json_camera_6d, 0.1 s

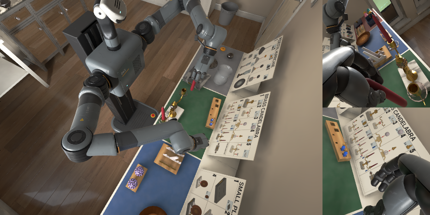R 172 181 775, 0 45 89, 96 -26 13, 38, tips 17 20 123, 26 74 125, 6 74 125, -13 40 66. L 191 -168 837, -2 46 89, 44 -79 42, 8, tips 17 -34 123, 25 -60 124, 6 -58 124, -14 -42 57. Base. Camera 996, 0 -45 -89
{"right": {"position": [0.172, 0.181, 0.775], "rotation": [-0.289, -0.854, 0.432, 0.957, -0.259, 0.128], "gripper": 0.038, "thumb": [0.017, 0.020, 0.123], "index": [0.026, 0.074, 0.125], "middle": [0.006, 0.074, 0.125], "ring": [-0.013, 0.040, 0.066]}, "left": {"position": [0.191, -0.168, 0.837], "rotation": [-0.899, -0.395, 0.188, 0.437, -0.794, 0.424], "gripper": 0.008, "thumb": [0.017, -0.034, 0.123], "index": [0.025, -0.060, 0.124], "middle": [0.006, -0.058, 0.124], "ring": [-0.014, -0.042, 0.057]}, "base": [0.000, 0.000, 0.000]}

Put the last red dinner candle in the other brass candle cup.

{"right": {"position": [0.171, 0.181, 0.775], "rotation": [-0.289, -0.854, 0.432, 0.957, -0.259, 0.127], "gripper": 0.038, "thumb": [0.017, 0.020, 0.123], "index": [0.026, 0.074, 0.125], "middle": [0.006, 0.074, 0.125], "ring": [-0.013, 0.040, 0.066]}, "left": {"position": [0.171, -0.176, 0.827], "rotation": [-0.820, -0.518, 0.242, 0.572, -0.725, 0.383], "gripper": 0.000, "thumb": [0.018, -0.043, 0.120], "index": [0.025, -0.056, 0.123], "middle": [0.006, -0.054, 0.123], "ring": [-0.013, -0.042, 0.056]}, "base": [0.000, 0.000, 0.000]}
